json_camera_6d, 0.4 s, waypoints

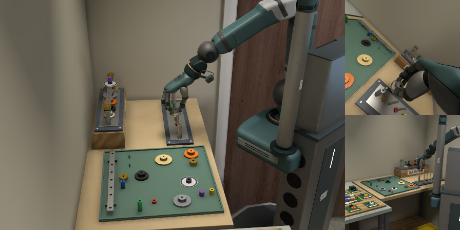R 11 -22 1492, -1 87 49, -99 5 -10, 16, tips 15 31 124, 24 61 125, 6 63 125. Base. Camera 1641, 0 -87 -49
{"arm": {"position": [0.011, -0.022, 1.492], "rotation": [0.112, 0.485, -0.867, -0.994, 0.050, -0.100], "gripper": 0.016, "thumb": [0.015, 0.031, 0.124], "index": [0.024, 0.061, 0.125], "middle": [0.006, 0.063, 0.125]}, "base": [0.000, 0.000, 0.000]}

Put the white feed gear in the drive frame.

{"arm": {"position": [0.021, -0.025, 1.533], "rotation": [0.040, 0.493, -0.869, -0.999, 0.019, -0.036], "gripper": 0.001, "thumb": [0.016, 0.040, 0.122], "index": [0.023, 0.056, 0.124], "middle": [0.006, 0.058, 0.124]}, "base": [0.000, 0.000, 0.000]}
